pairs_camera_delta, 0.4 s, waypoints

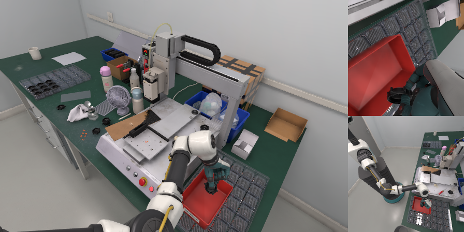R 153 267 702, 11 99 6, 52 -11 85, 0, tips 18 37 106, 19 53 108, 7 44 66, -10 42 59, -21 40 53. Camera 827, 5 -76 -65

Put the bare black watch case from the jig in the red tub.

position x=-6 y=+29 z=+29 thumb thumb_x=+0 thumb_y=+3 thumb_z=-1 index index_x=+1 index_y=-3 index_z=-2 middle middle_x=+0 middle_y=+0 middle_z=+0 ring ring_x=+0 ring_y=+1 ring_z=-1 little little_x=+0 little_y=+0 little_z=+0
